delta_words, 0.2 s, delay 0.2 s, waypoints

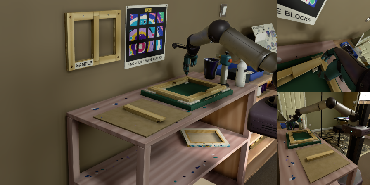R 296 487 1939, -1 100 7, 7 -7 100, 43, tips 16 18 125, 24 76 125, 7 76 125, -10 40 66, -21 39 60. Base. Camera 584, 1 31 95, 100 -3 0

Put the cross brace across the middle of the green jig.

R left 52 near 102 tipnear 1 cw 8 close 1t500500500i500500500m500501500r500500500l500500500 B500500500
